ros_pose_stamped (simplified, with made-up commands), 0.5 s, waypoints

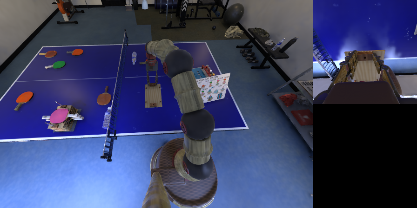R 650 191 342, -31 0 -95, -1 -100 0, 49. Base. Head -3 60. Camera 48 189 1038, 49 -3 -87, -5 -100 0
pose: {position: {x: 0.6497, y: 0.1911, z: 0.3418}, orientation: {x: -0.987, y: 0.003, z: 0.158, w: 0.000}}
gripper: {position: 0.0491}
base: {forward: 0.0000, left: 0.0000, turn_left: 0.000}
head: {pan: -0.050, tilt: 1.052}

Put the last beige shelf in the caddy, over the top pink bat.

pose: {position: {x: 0.6498, y: 0.1913, z: 0.3422}, orientation: {x: -0.987, y: 0.003, z: 0.160, w: 0.000}}
gripper: {position: 0.0397}
base: {forward: -0.0407, left: 0.1036, turn_left: -0.001}
